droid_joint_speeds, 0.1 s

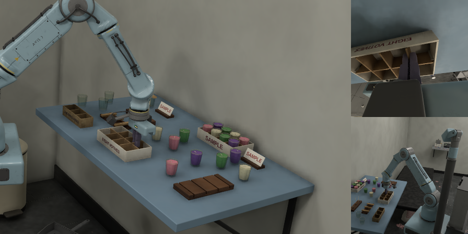R joints 6 37 -3 109 -7 39 -37, 543 -69 38, 0 0 -100, 28 -96 0, 2. Torso joints 516. Base. Camera 20 -1760 806, 34 87 -35, 94 -32 11

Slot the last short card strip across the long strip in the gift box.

[-0.02, 0.02, 0.00, 0.00, 0.00, -0.01, 0.02, 0.84, 0.000, 0.000, 0.000, 0.00]
